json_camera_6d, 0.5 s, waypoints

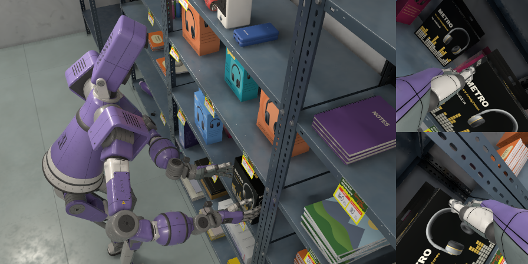R 165 268 1628, 33 -52 79, 91 40 -12, 32, tips 68 88 87, 32 131 109, 7 139 116, -20 131 110. L 119 205 1685, 77 54 -35, -59 38 -71, 32, tips 69 -88 86, 33 -130 109, 7 -140 115, -20 -131 110. Base. Camera 1467, 0 -71 -71
{"right": {"position": [0.165, 0.268, 1.628], "rotation": [0.250, -0.760, -0.600, 0.910, 0.396, -0.121], "gripper": 0.032, "thumb": [0.068, 0.088, 0.087], "index": [0.032, 0.131, 0.109], "middle": [0.007, 0.139, 0.116], "ring": [-0.020, 0.131, 0.110]}, "left": {"position": [0.119, 0.205, 1.685], "rotation": [0.251, -0.753, -0.608, -0.586, 0.382, -0.714], "gripper": 0.032, "thumb": [0.069, -0.088, 0.086], "index": [0.033, -0.130, 0.109], "middle": [0.007, -0.140, 0.115], "ring": [-0.020, -0.131, 0.110]}, "base": [0.000, 0.000, 0.000]}

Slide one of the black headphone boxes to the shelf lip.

{"right": {"position": [0.173, 0.277, 1.619], "rotation": [0.251, -0.754, -0.607, 0.903, 0.408, -0.134], "gripper": 0.032, "thumb": [0.069, 0.087, 0.087], "index": [0.032, 0.130, 0.109], "middle": [0.005, 0.140, 0.114], "ring": [-0.021, 0.130, 0.110]}, "left": {"position": [0.115, 0.195, 1.695], "rotation": [0.251, -0.755, -0.606, -0.579, 0.384, -0.719], "gripper": 0.031, "thumb": [0.069, -0.088, 0.086], "index": [0.032, -0.131, 0.108], "middle": [0.005, -0.139, 0.115], "ring": [-0.021, -0.131, 0.110]}, "base": [0.000, 0.000, 0.000]}
